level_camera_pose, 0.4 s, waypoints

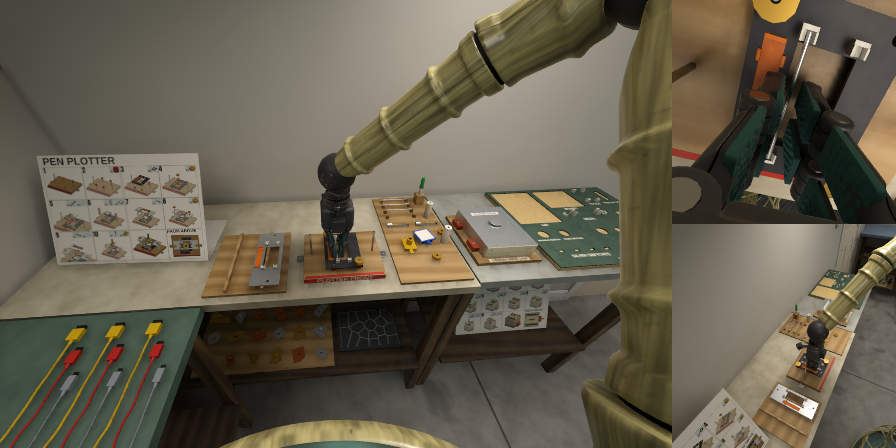R 2 499 516, 0 100 0, 100 0 8, 12. Base. Head -3 39. Camera 549, 0 63 78, 100 0 0
R501625379500600500600500508012 B500500500 E500500

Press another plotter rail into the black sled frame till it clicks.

R501620380500600500599500513012
